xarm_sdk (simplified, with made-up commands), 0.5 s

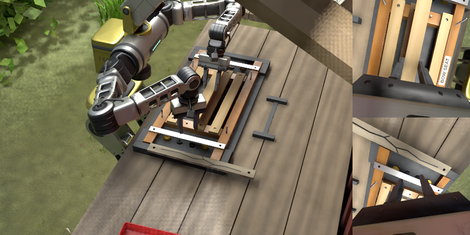R 343 -284 968, 0 0 -100, -79 -62 0, 42. L 337 -13 948, 0 -37 -93, -100 0 0, 35. Base. Camera 770 -1477 2130, -27 70 -66, 93 36 -1
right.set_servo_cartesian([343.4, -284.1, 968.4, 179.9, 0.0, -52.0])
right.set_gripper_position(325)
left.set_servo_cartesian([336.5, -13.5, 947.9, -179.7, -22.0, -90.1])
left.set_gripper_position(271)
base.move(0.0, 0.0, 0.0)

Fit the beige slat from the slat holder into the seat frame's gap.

right.set_servo_cartesian([308.6, -254.3, 968.8, 179.8, 0.2, -1.8])
left.set_servo_cartesian([300.0, -13.6, 913.9, -180.1, -22.0, -90.1])
left.set_gripper_position(195)
